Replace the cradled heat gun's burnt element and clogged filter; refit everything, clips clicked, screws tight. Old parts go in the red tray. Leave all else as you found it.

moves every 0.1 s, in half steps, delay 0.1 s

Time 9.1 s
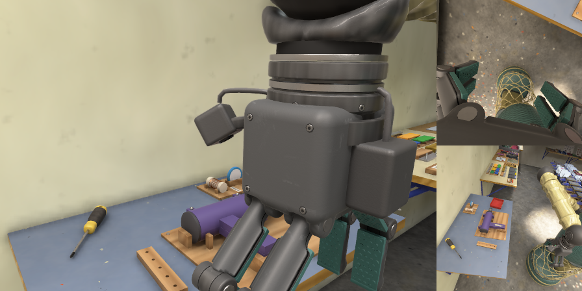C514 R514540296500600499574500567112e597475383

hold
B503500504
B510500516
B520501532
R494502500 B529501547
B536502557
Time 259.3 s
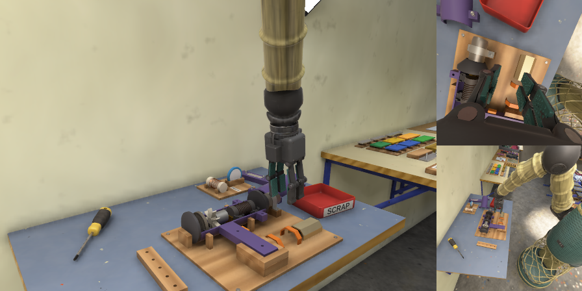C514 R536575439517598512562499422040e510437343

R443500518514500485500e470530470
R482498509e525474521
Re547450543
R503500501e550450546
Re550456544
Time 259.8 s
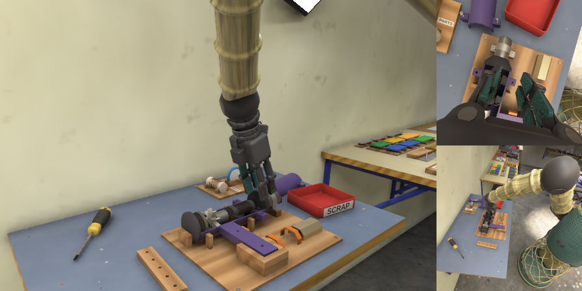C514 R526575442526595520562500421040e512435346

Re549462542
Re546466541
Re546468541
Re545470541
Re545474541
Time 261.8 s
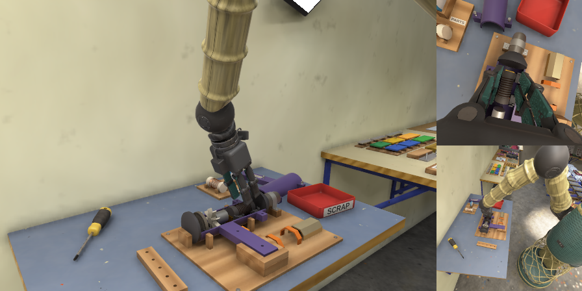C514 R517580445533591526562500422035e517433357

R500506500
R500512500
R500516500
R500516500
R499514498
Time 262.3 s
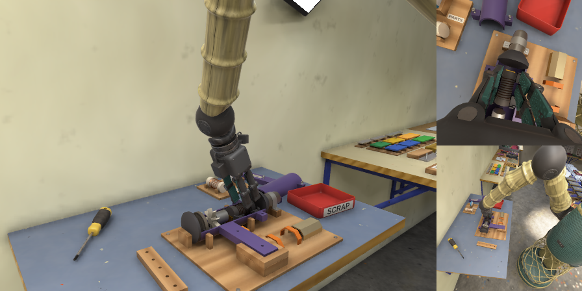C514 R517583445533591526562500422035e515435358

R499514498
R502512499
R502510499
R500506500
R499504498
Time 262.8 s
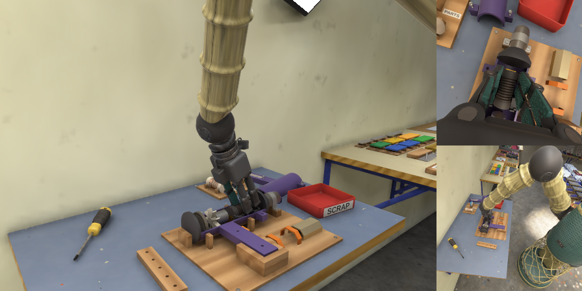C514 R517586445533591526562500421035e513437359

hold
hold
R500498500500500500465
hold
R500500500
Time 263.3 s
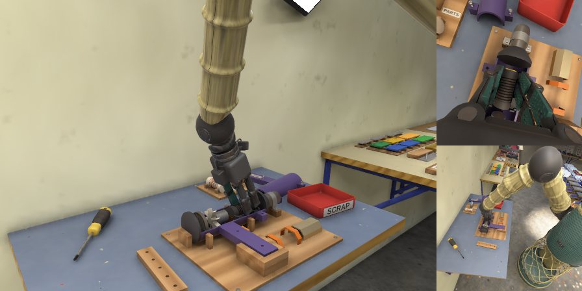C514 R517586445533591526562500421032e513437359

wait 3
R500498500
R500494500
R500490500
R500488500
R499488498
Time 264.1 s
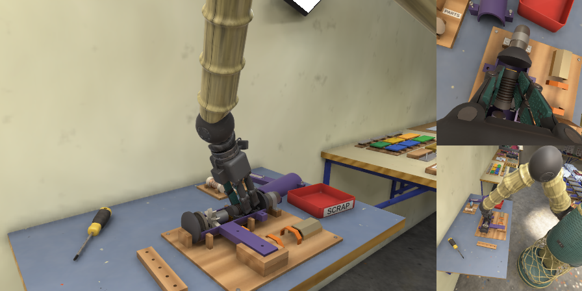C514 R517585445533591526562500422031e514437359

R499488498
R501486497
R502486499
R500486500
R500484500
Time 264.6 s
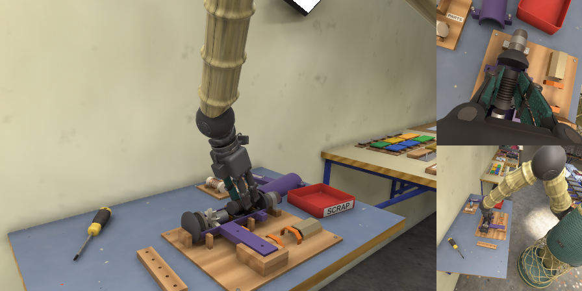C514 R517582445533591526562500422031e515435357

R499474498
R502464499
R512452504500508500500
R527448511500520500500e530474500
R554464527500540500500
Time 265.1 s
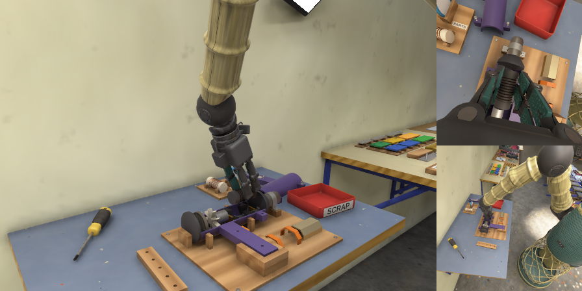C514 R518573446534591525559500419031e521429355

R580486539500558500500
R593500545500566500500
R595502547500568500500
R595498545500568500500e515520577
R594498543499568498500e520520580
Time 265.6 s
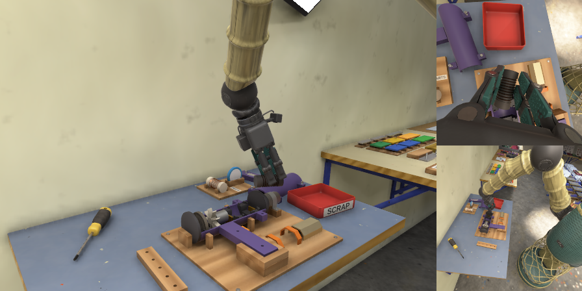C514 R540570457541591503507500400031e524432372

R595500545499568498500
R593502545500568500500
R592500543500568500500
R594500543502568499500
R592498543502568499500e549524582
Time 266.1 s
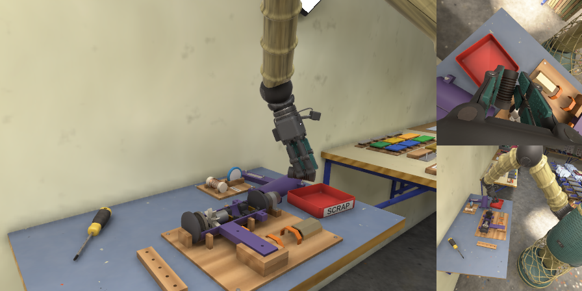C514 R565570469535591477446499416031e532439394

R590502542500566500500e554524580
R572518534500552500500e545530571
R549534523500536500500
R523538511501518497500
R507532502
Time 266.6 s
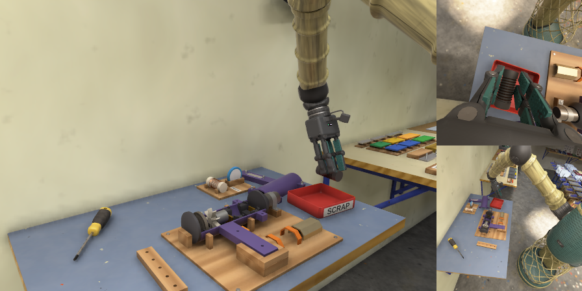C514 R584575478521591463413499451031e542447411

R499518496
R499506496
R499500498
hold
hold
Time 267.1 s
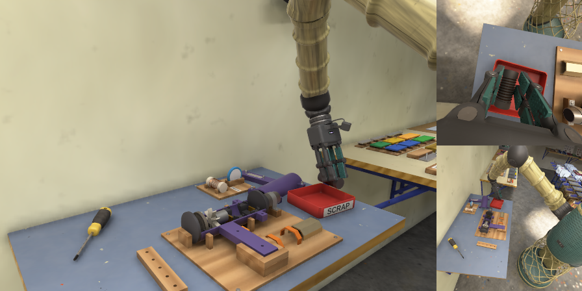C514 R584579478521591463413500451031e542448412

hold
R499498498
hold
R499498498
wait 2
R499508498
R499522498501500502500
R499538498
R501548497
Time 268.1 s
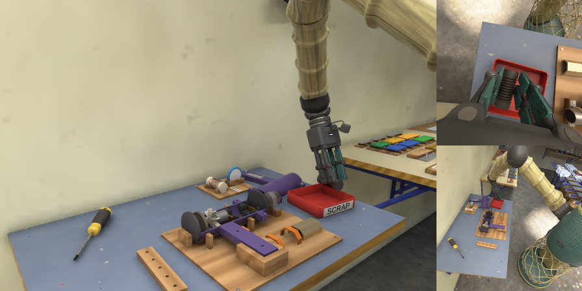C514 R583582478520591463413500451031e542450414

R499542498
R497530499500500500500
R499512498
R501502497
hold
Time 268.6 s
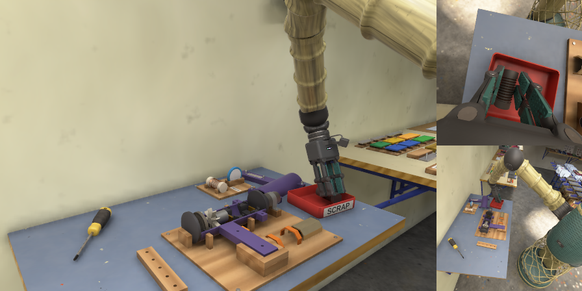C514 R583590478521591463413500451031e541455417

hold
R500500500
R500504500
R502506499
R501508497
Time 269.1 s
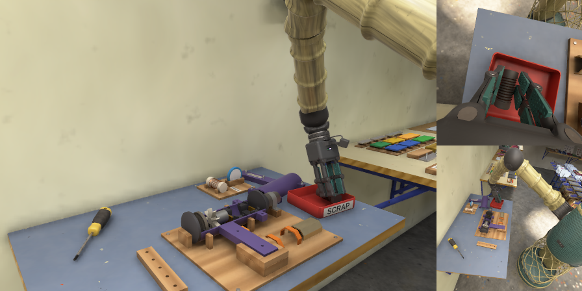C514 R584591478521591463413500451031e541455418

R499508498
R499508498
R499498498
hold
R500498500
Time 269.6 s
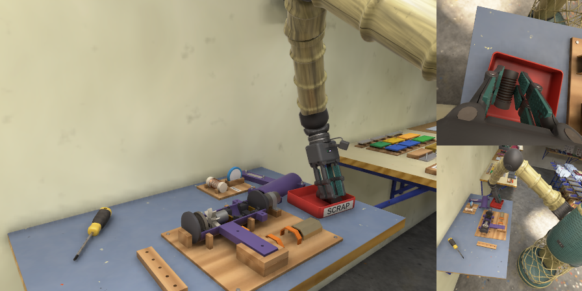C514 R584592478520591463413500451031e541456418

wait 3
R499500498
R499504498
hold
hold
R500500500
R500498500500500500510
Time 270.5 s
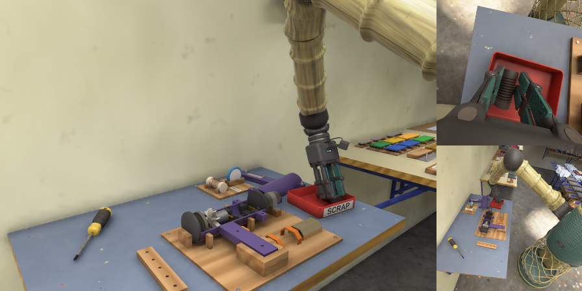C514 R584592478521591463413500451031e541456418

R499498498500500500508
R499498498
hold
hold
hold
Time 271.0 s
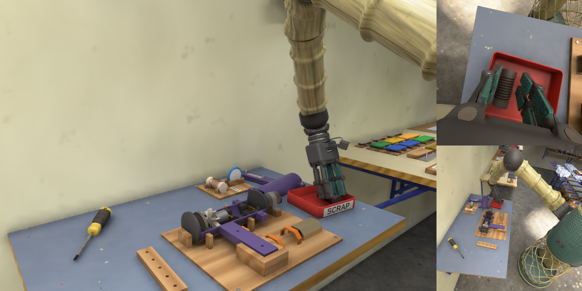C514 R584592478521591463413500451039e541456418

R499492498
R499484498
R499474498
R501462497
R498438501500498500500
R492422501501490502500
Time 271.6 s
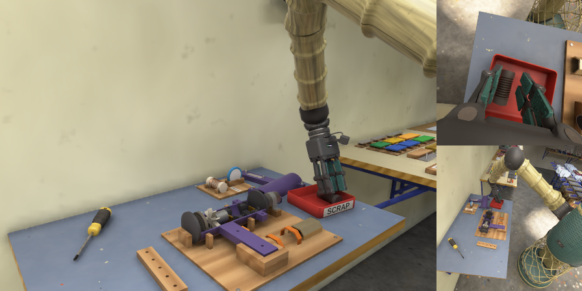C514 R584586478521591463413500451039e541451414

R472432506503470503500
R455454512504450505500
R435478519506430506500e489468457
R423494523507418508500e494468460
R421498522505412509500e500468466
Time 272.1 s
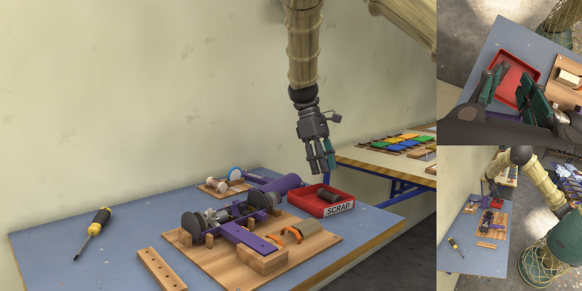C514 R572573481529593477441499419039e539441403

R419498523504412511500e512466474
R417498523502412512500e524466485
R417500523502412512500e537468495
R419500523500412513500
R418498521496412512500
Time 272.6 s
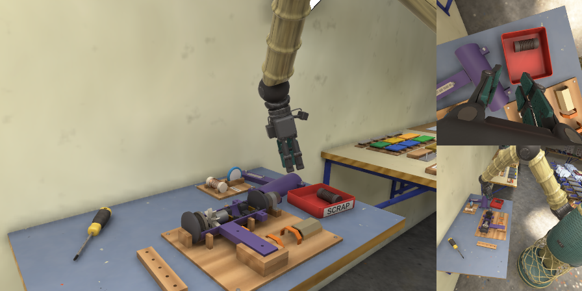C514 R551573488527596504520498402039e546433400

R418498521495412510500
R419500523493412511500
R418500521491412510500e583502553
R421500522490412508500e582514562
R421500522489412506500e574528565
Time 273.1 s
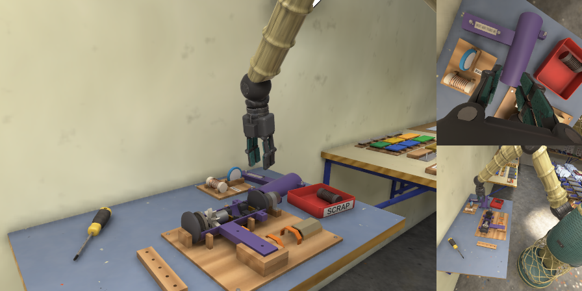C514 R528573494510599513586498449039e563432411

R418500521489412504500e565540568
R418500519488414502500
R420500520487414500500
R424500519489416500500
R431502516491422499500
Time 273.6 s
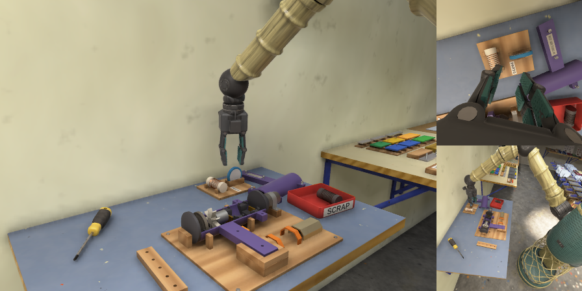C514 R506573499500600505596498528039e574446428

R453508511494446500500
R474514505496472499500
R492510501498488501500
hold
hold
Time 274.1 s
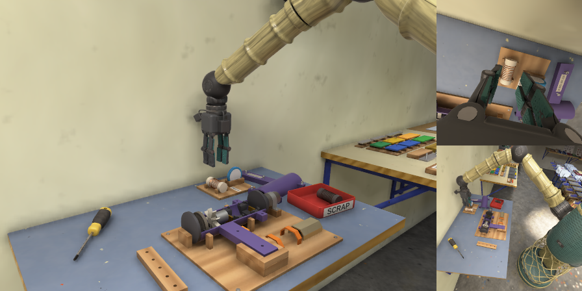C514 R498575502500600500580500559039e573454433

hold
hold
hold
hold
R497504499508500506500
R497514499517498513500e519482493
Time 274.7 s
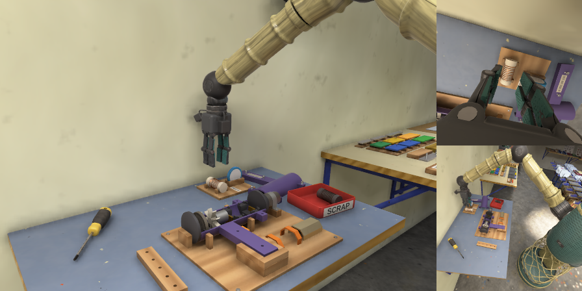C514 R497576502499600500581500559039e574453432

R498524501532494523500e528470488
R499532503541494532500e526466484
R496542499539494531500
R495550498530494523500
R497544499517496513500
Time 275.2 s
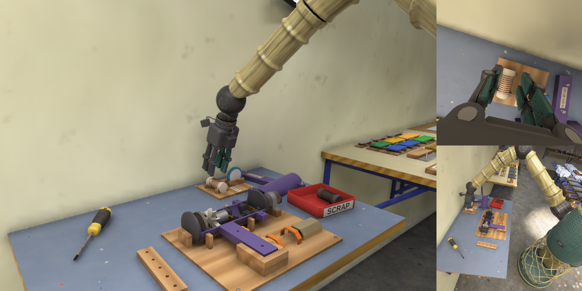C514 R497585502477593528578500563039e574447428

R499528498
R502514499
R502508499
R499506498
R499502498500500500461
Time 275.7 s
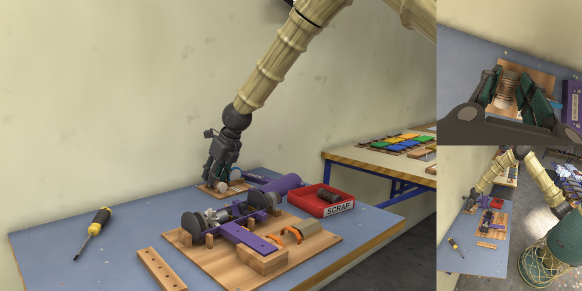C514 R497591503473591533577500564039e570449428

hold
hold
hold
R499500498
hold
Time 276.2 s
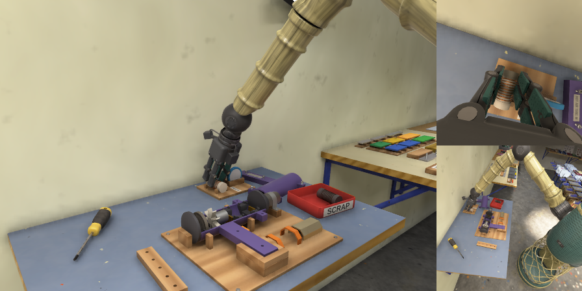C514 R497591502473591533577500564031e570449428

hold
R499496498
R500492500
R500484500
R501478497
R501470497
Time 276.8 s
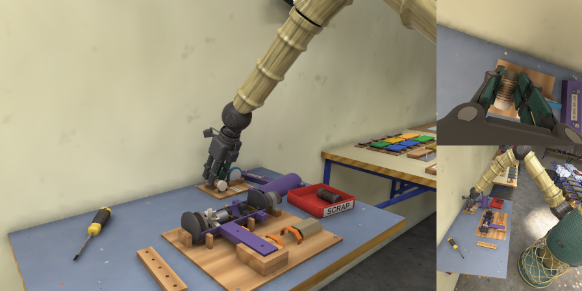C514 R497589502473591533577500564031e571447428

R499458498
R501434496500504500500
R504420488500508500500e520452467
R509426467500524500500e485438440
R516448445499542498500e435430407
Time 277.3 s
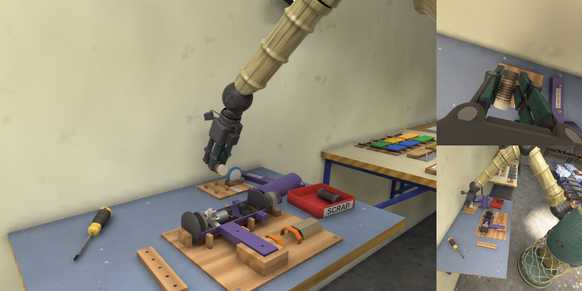C514 R498573500475591534582501557031e574436420

R519472427499556498500e400436387
R523490417499564498500e391452386
R528498413500568500500e385468382
R530502413499570498500e388480379
R529502409499572498500e397492384
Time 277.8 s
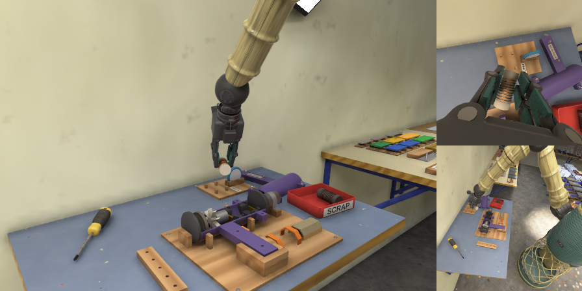C514 R505569479498591542600501503031e547424389

R531500402499578498500
R535502396499582498500
R537502391498584501500
R533508397498580501500e448510421
R527526420497564499500e456522454
